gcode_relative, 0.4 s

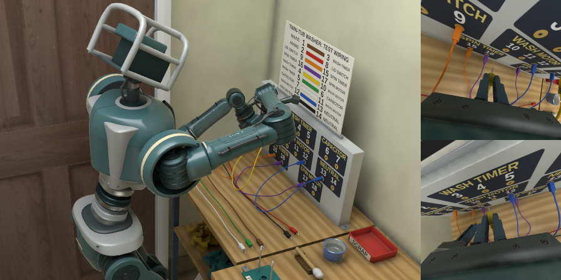R 598 17 226, 51 10 -86, -11 -98 -18, 11. L 594 114 140, 47 -32 -82, -6 -94 33, 11. Base. Camera -505 -1315 1149, 45 74 -49, 87 -49 5

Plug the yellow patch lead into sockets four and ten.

T1 G91 G1 X23.5 Y-1.1 Z-4.7 A0.0 B0.0 C0.0 S0.0
T2 G91 G1 X30.8 Y-26.5 Z-2.7 A-0.1 B-0.3 C-1.7 S0.0
